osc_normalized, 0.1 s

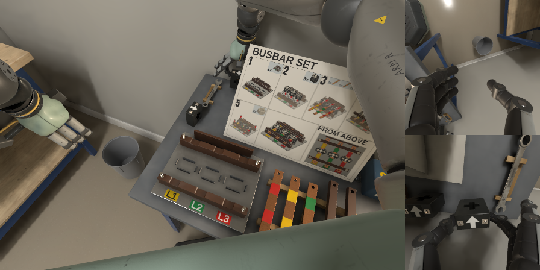R 719 -247 85, 8 -3 -100, 35 94 0, 53, tips 0 -36 144, 23 90 139, 0 34 146, -23 92 138. L 477 278 175, 33 4 -94, 72 63 28, 54, tips 0 37 145, 23 -35 147, 0 -35 147, -23 -35 147. Base. Head -9 56. Camera 127 -11 591, 55 -9 -83, -16 -99 0

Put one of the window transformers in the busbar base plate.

[-0.024, 0.107, 0.072, -0.026, -0.014, 0.090, 0.40, 0.000, 0.000, 0.000, 0.000, 0.000, 0.000, 0.000, 0.000, 0.000, 0.000, 0.000, 0.000, 0.000, 0.004, -0.001, 0.000, 0.000, 0.000, 0.14, 0.000, 0.000, 0.000, 0.000, 0.000, 0.000, 0.000, 0.000, 0.000, 0.000, 0.000, 0.000, 0.000, 0.000, 0.000, 0.000, 0.000]
